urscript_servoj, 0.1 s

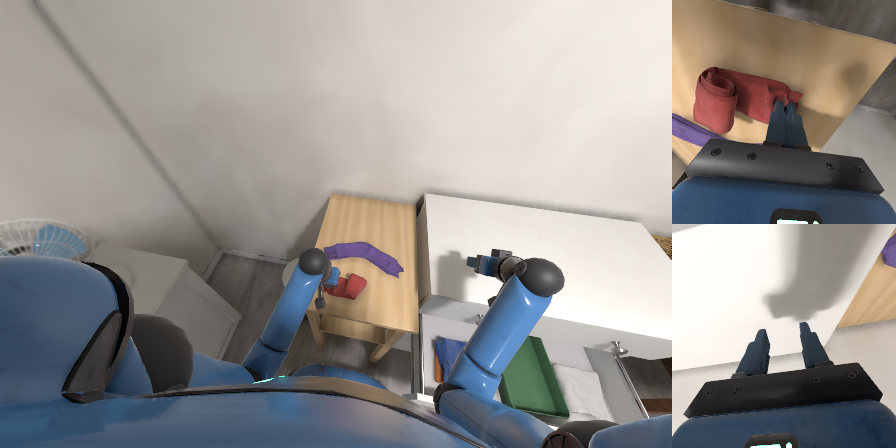R joints 23 5 129 13 -101 -16, 507 -342 456, 59 0 -81, 1 100 0, 44. L joints -17 -6 122 3 -103 18, 413 103 323, 20 -11 -97, 0 99 -11, 4. Torso joints 697. Base. Head 11 52. Camera 105 15 1053, 61 12 -78, 20 -98 0
servoj([0.4014, 0.0913, 2.2600, 0.2310, -1.7565, -0.2802]) # right
rq_move(137) # right
servoj([-0.2974, -0.1002, 2.1284, 0.0476, -1.8037, 0.3209]) # left
rq_move(245) # left
set_torso([0.697])
set_base([0.000, 0.000, 0.0000])
set_head([0.2000, 0.9003])

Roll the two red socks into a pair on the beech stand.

servoj([-0.3833, -0.0891, 2.1588, -0.0685, -1.8295, 0.3720]) # left
rq_move(238) # left
set_base([0.000, 0.000, 0.0001])
